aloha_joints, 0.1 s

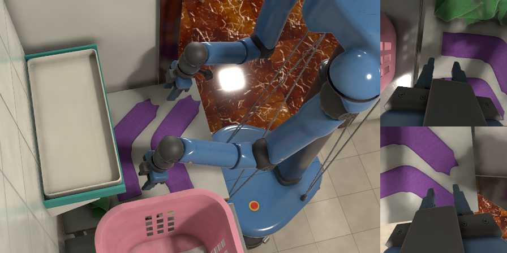R joints -17 -5 128 -6 -104 15, 437 -130 975, 34 0 -94, 0 -100 0, 40. L joints -6 16 102 -2 -98 5, 586 170 976, 34 0 -94, 0 -100 0, 40. Torso joints 742. Base. Camera 680 728 2514, -16 -41 -90, -97 24 6
[-0.107, 0.279, 1.787, -0.038, -1.719, 0.095, 0.43, -0.297, -0.079, 2.232, -0.104, -1.821, 0.257, 0.42, 0.742, 0.000, 0.000, 0.000]

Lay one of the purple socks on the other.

[-0.107, 0.287, 1.802, -0.038, -1.742, 0.094, 0.43, -0.298, -0.067, 2.249, -0.106, -1.849, 0.254, 0.42, 0.727, 0.000, 0.000, 0.000]
